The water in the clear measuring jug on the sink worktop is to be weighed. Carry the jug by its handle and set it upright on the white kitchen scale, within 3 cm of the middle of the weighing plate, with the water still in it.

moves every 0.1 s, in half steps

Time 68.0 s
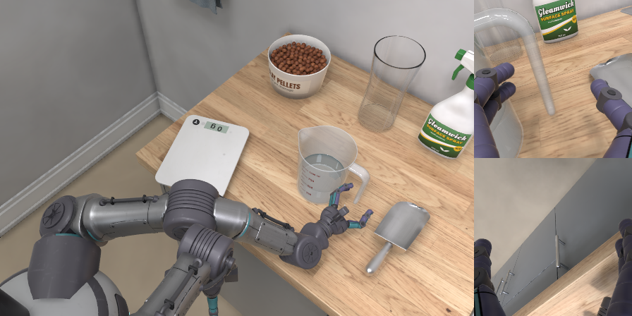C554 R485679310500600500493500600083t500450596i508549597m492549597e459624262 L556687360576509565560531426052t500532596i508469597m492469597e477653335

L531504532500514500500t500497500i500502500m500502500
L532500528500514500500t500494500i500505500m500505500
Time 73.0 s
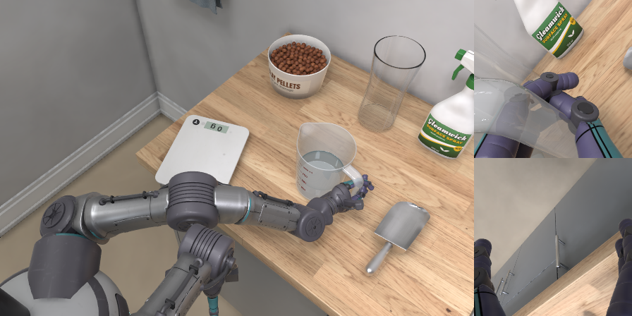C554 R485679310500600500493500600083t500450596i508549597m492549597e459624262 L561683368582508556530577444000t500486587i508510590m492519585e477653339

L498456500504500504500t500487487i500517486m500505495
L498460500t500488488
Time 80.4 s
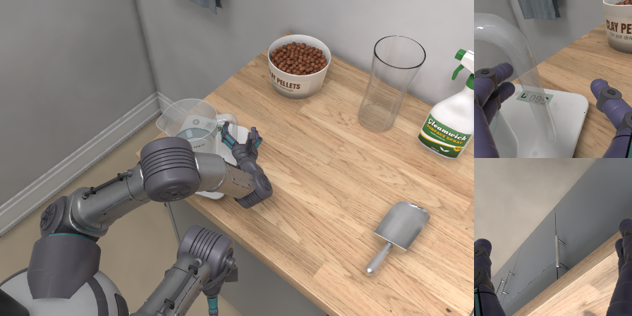C554 R485679310500600500493500600083t500450596i508549597m492549597e459624262 L497683403486509599595531511053t500532596i508468597m492468597e469638345

L509494437t500502500i500498500m500498500
L511488433t500505500i500495500m500495500
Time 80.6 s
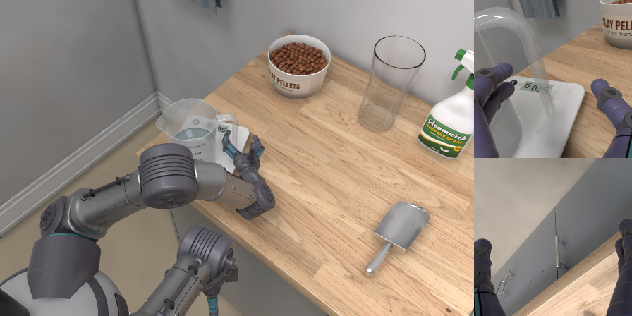C554 R485679310500600500493500600083t500450596i508549597m492549597e459624262 L497682397486509599595531511053t500533596i508468597m492468597e469637342

L511484433t500509500i500491500m500492500
L509480441t500511500i500490500m500490500
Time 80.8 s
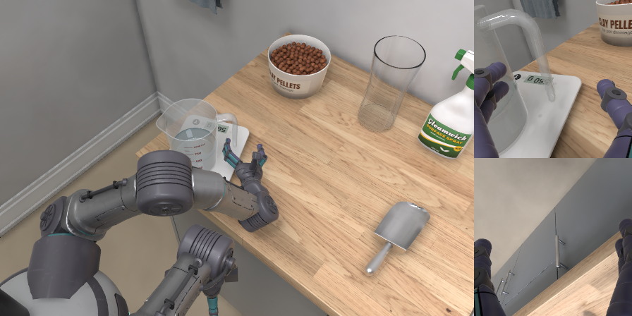C554 R485679310500600500493500600083t500450596i508549597m492549597e459624262 L499680389486509599595531511065t500539597i508462597m492462597e468636338

L508478449t500511500i500489500m500489500
L505480463t500509500i500490500m500490500
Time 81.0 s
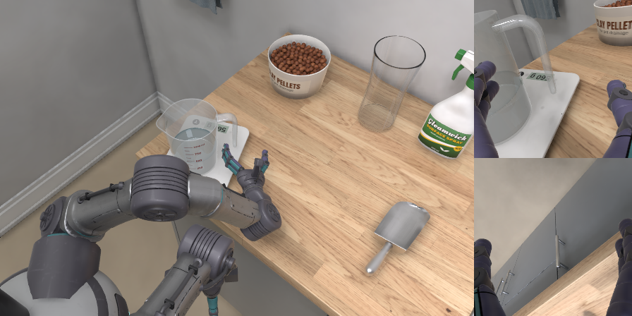C554 R485679310500600500493500600083t500450596i508549597m492549597e459624262 L499679385486509599595531511076t500544597i508457597m492457597e467635335

L504484476i500494500
L501492488
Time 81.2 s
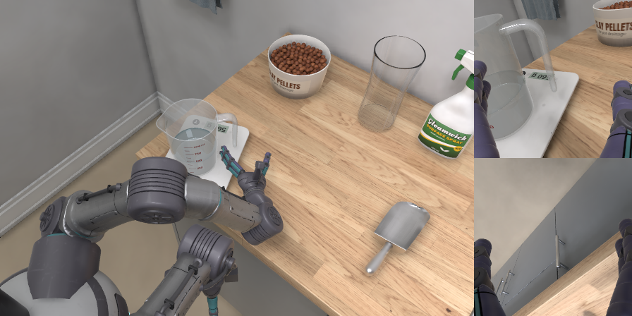C554 R485679310500600500493500600083t500450596i508549597m492549597e459624262 L500677382486509599595531511083t500550597i508451597m492451597e466634334

hold
hold
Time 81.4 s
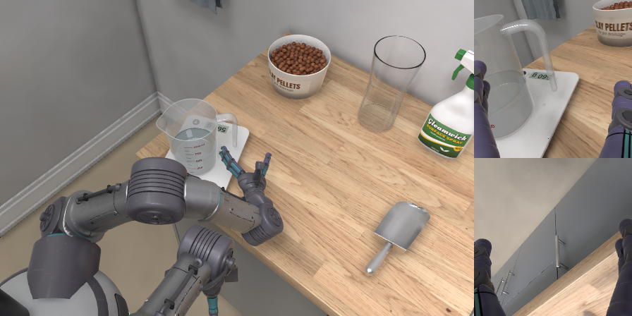C554 R485679310500600500493500600083t500450596i508549597m492549597e459624262 L500677381486509599595531511083t500550597i508451597m492451597e466634333

hold
hold
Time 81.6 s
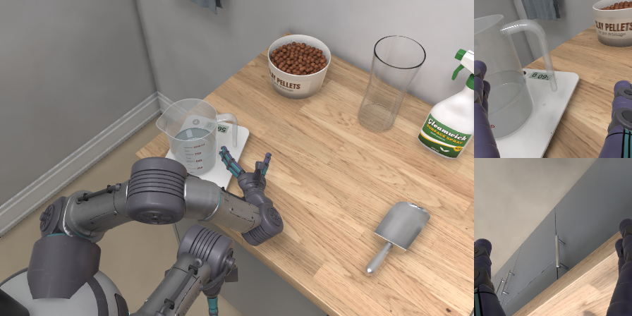C554 R485679310500600500493500600083t500450596i508549597m492549597e459624262 L500677381486509599595531511083t500550597i508451597m492451597e466634333

hold
hold
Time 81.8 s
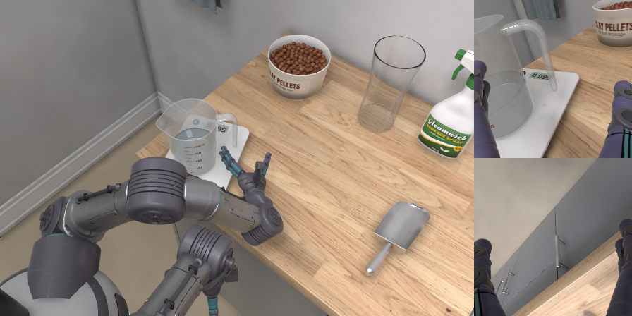C554 R485679310500600500493500600083t500450596i508549597m492549597e459624262 L500677381486509599595531511083t500550597i508451597m492451597e466634333

hold
hold
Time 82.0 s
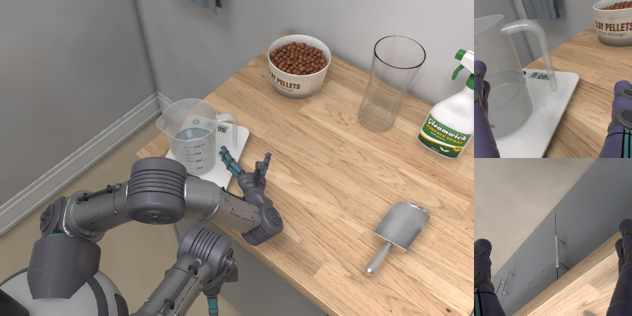C554 R485679310500600500493500600083t500450596i508549597m492549597e459624262 L500677381486509599595531511083t500550597i508451597m492451597e466634333

done
